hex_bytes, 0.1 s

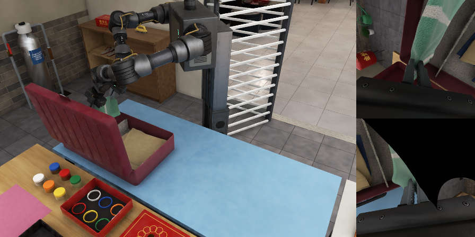R -420 857 1444, -48 86 17, -73 -50 47, 7. L -510 856 1312, -50 85 15, 72 50 -47, 8. Base. Camera 1104, -2 58 81, 100 3 0

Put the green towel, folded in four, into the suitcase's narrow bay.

83B828862800800800F697CD7D385F800800800F30800800800
